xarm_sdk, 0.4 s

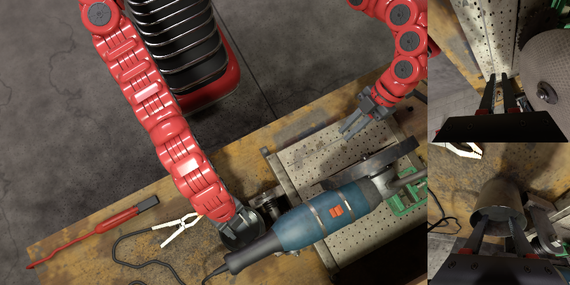R 821 -186 102, 45 15 -88, -32 95 0, 47. L 733 170 152, 23 -52 -82, 96 0 27, 12. Camera 750 -229 1111, -16 8 -98, 46 89 0
right.set_servo_cartesian([821.1, -186.2, 102.0, -179.9, 28.3, -161.4])
right.set_gripper_position(501)
left.set_servo_cartesian([733.2, 170.0, 152.1, 161.6, 29.8, 80.7])
left.set_gripper_position(133)

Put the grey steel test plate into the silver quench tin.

right.set_servo_cartesian([793.0, -188.2, 176.6, -180.2, 28.0, -161.3])
left.set_servo_cartesian([733.4, 169.6, 151.8, 161.6, 29.8, 80.6])
